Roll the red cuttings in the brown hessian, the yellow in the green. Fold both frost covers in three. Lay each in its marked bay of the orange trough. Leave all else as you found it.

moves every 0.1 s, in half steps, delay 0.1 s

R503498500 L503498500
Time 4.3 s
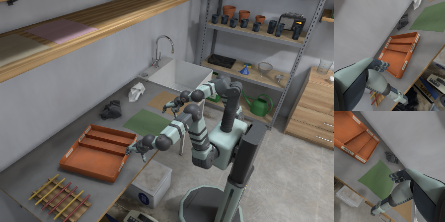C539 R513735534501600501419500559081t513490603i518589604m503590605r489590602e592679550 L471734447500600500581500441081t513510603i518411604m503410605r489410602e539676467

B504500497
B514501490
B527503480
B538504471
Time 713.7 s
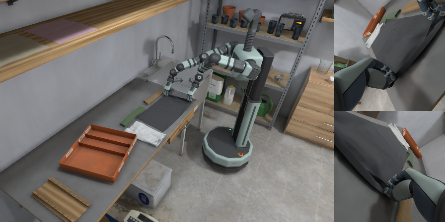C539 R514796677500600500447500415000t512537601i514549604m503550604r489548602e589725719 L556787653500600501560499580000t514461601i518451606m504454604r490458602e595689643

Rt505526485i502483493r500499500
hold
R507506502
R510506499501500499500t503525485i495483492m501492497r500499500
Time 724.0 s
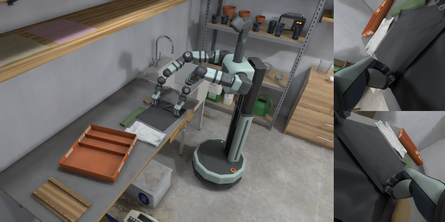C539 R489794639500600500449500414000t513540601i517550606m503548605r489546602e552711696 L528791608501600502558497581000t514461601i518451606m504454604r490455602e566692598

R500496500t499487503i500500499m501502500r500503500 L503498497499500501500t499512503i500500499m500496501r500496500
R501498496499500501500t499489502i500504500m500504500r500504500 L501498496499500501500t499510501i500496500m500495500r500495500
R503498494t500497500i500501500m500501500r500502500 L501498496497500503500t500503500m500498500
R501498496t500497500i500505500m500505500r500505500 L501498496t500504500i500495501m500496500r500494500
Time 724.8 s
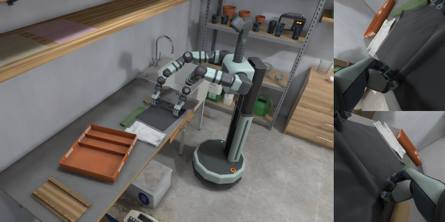C539 R488794638499600498449498414018t512524605i518555605m504554605r489555602e552712696 L528791607500600499558501581019t512476604i518445605m503445605r490444602e566693599

R500498492497500503500t500499500i500501500m500501500r500501500 L499498490497500503500t500502500i500498500m500498500r500499500
R500498489497500503500t500496500i500504500m500504500r500504500 L496498490497500503500t500505500i500495500m500495500r500495500
R497498489497500503500t500499500i500501500m500501500r500501500 L495498489496500501500t500501500i500499500m500499500r500499500
R495496486496500501500t500495500i500504500m500504500r500504500 L495498486494500503500t500504500i500496500m500496500r500496500
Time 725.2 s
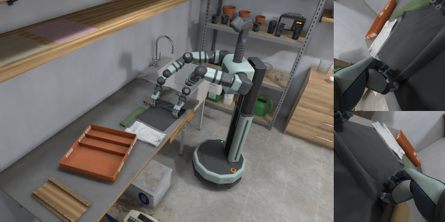C539 R487794636498600496449495414025t512521605i518559605m504559605r489559602e552713694 L527791605498600496558504581027t512480604i518441605m503441605r490440602e566693599

R495496486494500503500t500493500i500506500m500507500r500507500 L495498483496500504500t500507500i500494500m500494500r500494500
R495496483496500504500t500491500i500508500m500509500r500509500 L493498482496500504500t500509500i500492500m500492500r500492500
R493496482496500504500 L493498482496500504500
R493498479494500503500r500503500 L492498480496500504500
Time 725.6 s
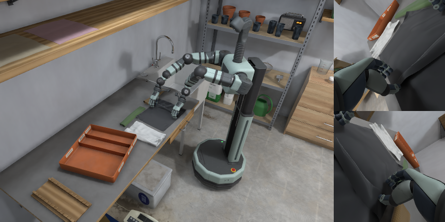C539 R485794633496600493449492415037t512515605i518564605m504565605r489565602e552715693 L525790602496600493558508581038t512486604i518435605m503435605r490435602e566693599

R490498479494500503500 L490498479496500504500
R490496479496500504500 L490498479
R490496479496500504500 L490498479496500501500
R492498477494500503500 L490498479494500503500
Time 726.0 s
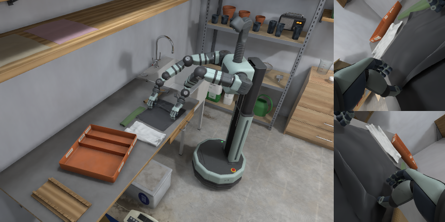C539 R482793628494599489449487415044t512511605i518567605m504568605r489568602e552717688 L523790598493599490558512581045t512490604i518432605m503432605r490432602e565694598

R492498480494500503500 L492498480
R492498480496500504500 L492498480497500503500
R495498480496500504500 L490498481
R496496484 L493498484499500501500
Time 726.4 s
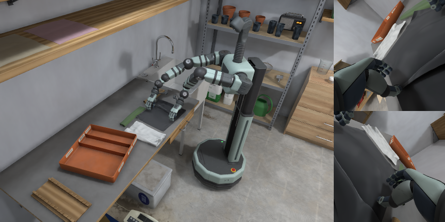C539 R479793623492599485450483415044t512511605i518567605m504568605r489568602e553721682 L520790593492599487557515581045t512490604i518432605m503432605r490432602e565694597

R499496490497500503500 L497498489499500501500
R503496494 L500498494
hold
R504498501 Lt501499500
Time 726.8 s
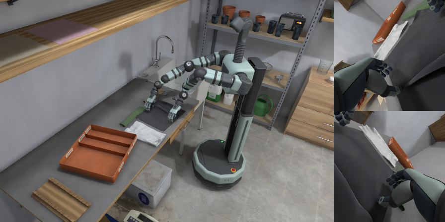C539 R478793621490598483450480416044t512511605i518567605m504568605r489568602e554723678 L519790591491599486557517580045t512490604i518432605m503432605r490432602e565694596

hold
hold
hold
hold
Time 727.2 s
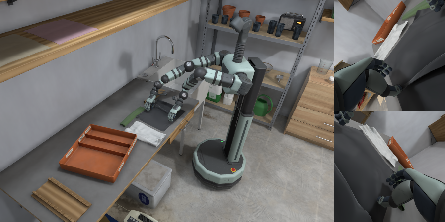C539 R478793621490598483450480416044t512511605i518567605m504568605r489568602e554724677 L519790591491599486557517580045t513489604i518432605m503432605r490432602e565694596

R507496502
R508496503
hold
hold
hold
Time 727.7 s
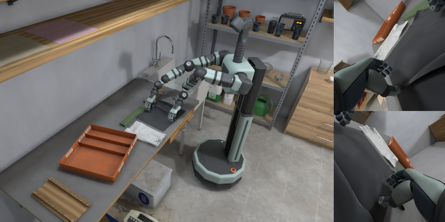C539 R478793621490598483450480416044t512511605i518567605m504568605r489568602e554723679 L519790591491599486557517580045t513489604i518432605m503432605r490432602e565694596

R507486504501502499500m500499500
R511476509503506497500t501502500i500498500m500498500r500498500
R515466516503508497500t501504500m500499500
R519464523506510497500t501511499i500495500m500498500r500495500
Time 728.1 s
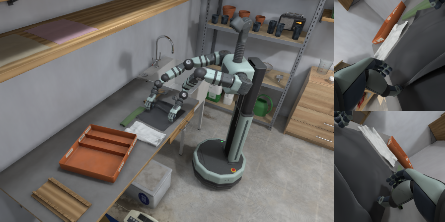C539 R479791622491598484448482417044t512511605i518567605m504568605r489568602e553720682 L519790591491599486557517580045t513489604i518432605m503432605r490432602e565694596

R525476531507512496500t500502500i500498500m500497500r500497500
R531490534507514493500t500503500i500498500m500498500r500496500e501482547
R532498536507514493500t501513497i499491499m500494499r500496500e504488544
R533500534506512494500t500502500i500497500m500498500
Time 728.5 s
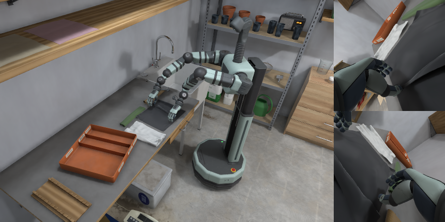C539 R484786629493599490439488422034t513517604i518564605m504565605r489563602e552711696 L519790591491599486557517580045t513489604i518432605m503432605r490432602e565694596

R533500534506512494500t499502500i500496500m500495500r500495500
R533500534506514494500t499499501i500497500m500496500r500495500
R531500534504514496500i500496500m500495500r500494500
R529500533504512496500t500503500i500496500m500495500r500495500
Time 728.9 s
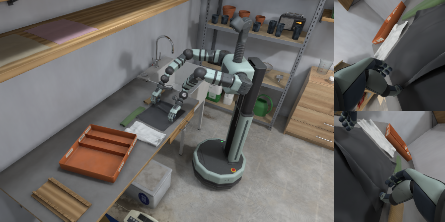C539 R490787636496600495432493427025t513522604i518558605m504560605r489558602e553708703 L519790591491599486557517580045t513489604i518432605m503432605r490432602e565695596

R524504524504508496500t500503500i500497500m500496500
R515508513503506497500t500501500i500500501m499500500
R508516506t501511497i500494499m500497499
R504522501t500499500i500499500m500499500
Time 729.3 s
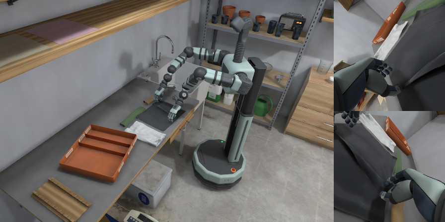C539 R495788642498600497427497432018t513524604i518554605m503555605r489554602e554706708 L519790591491599486557517580044t513489604i518432605m503432605r490432602e565695596

R501522499t500503499i500497499
R503522497t501511497i500493498m500497499
R503518497t500497501i500501500m500501500
R501512499t500504499i500497499m500498499
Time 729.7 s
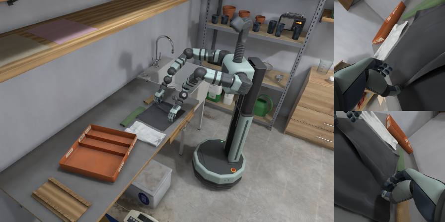C539 R495793642498600498427497432006t513533602i518548604m503553604r489553602e554710707 L519790591491599486557517580045t513489604i518432605m503432605r490432602e565695596

Rt499492502i500505501m500500501
Ri500503501
hold
hold
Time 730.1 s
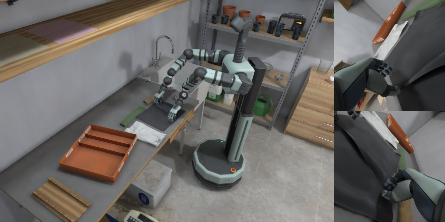C539 R495795642498600498427497432012t513528604i518552605m503553605r489553602e554710707 L519790591491599486557517580045t513489604i518432605m503432605r490432602e565695596

hold
hold
R500500497
hold
hold
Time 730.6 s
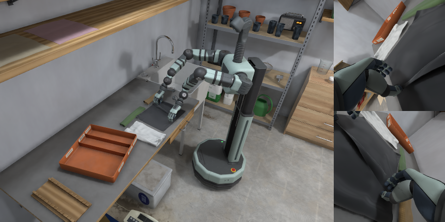C539 R494795642498600497427497432015t512526604i518553605m503553605r489553602e553711706 L519790591491599486557517580045t513489604i518432605m503432605r490432602e565695596

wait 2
R501500499
R501502499
hold
R503502500
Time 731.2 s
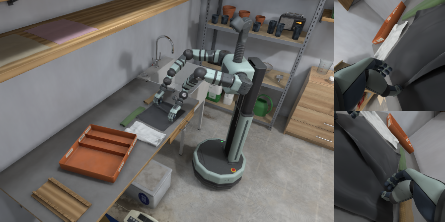C539 R494795642498600497427497432015t512526604i518553605m503553605r489553602e553711706 L519790591491599486557517580045t513489604i518432605m503432605r490432602e565695596

R503502500
R503502500
hold
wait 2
R501502499
